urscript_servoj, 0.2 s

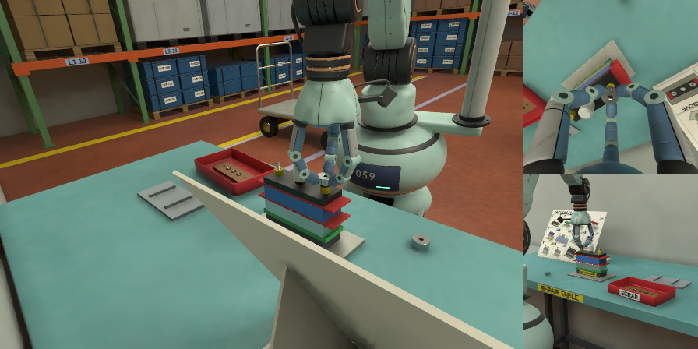R joints -4 18 98 -1 54 -4, 474 34 139, 0 -1 -100, 99 16 0, 20, tips 0 -18 145, 15 8 144, -15 10 145. Torso joints 227. Base. Camera 898 211 357, -74 -52 -42, -55 83 -7
servoj([-0.0741, 0.3173, 1.7093, -0.0216, 0.9480, -0.0718])
rq_move(219)
set_thumb([0.000, -0.018, 0.145])
set_index([0.015, 0.008, 0.144])
set_middle([-0.015, 0.010, 0.145])
set_torso([0.227])
set_base([0.000, 0.000, 0.0000])

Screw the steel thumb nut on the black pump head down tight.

servoj([-0.0743, 0.3153, 1.7097, -0.0288, 0.9507, 0.4561])
rq_move(245)
set_thumb([0.000, 0.007, 0.129])
set_index([-0.018, -0.007, 0.119])
set_middle([0.014, -0.014, 0.119])
set_base([0.000, 0.000, -0.0001])
